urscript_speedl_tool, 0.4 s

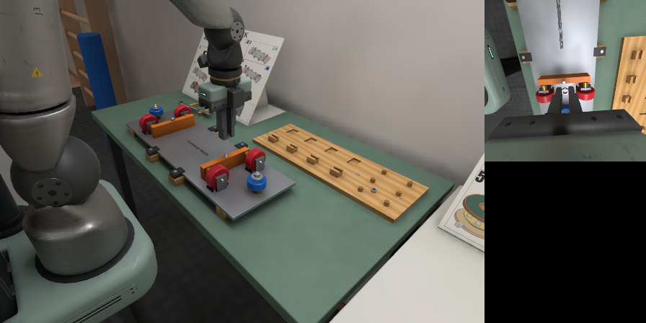R -33 321 611, 0 100 0, 76 0 65, 12. Base. Camera 423, 1 55 84, 100 -1 0

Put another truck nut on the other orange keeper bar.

speedl(in_tool([0.001, -0.007, 0.000, 0.00, 0.01, -0.04]), a=5)
rq_move(241)
set_base([0.000, 0.000, 0.000])
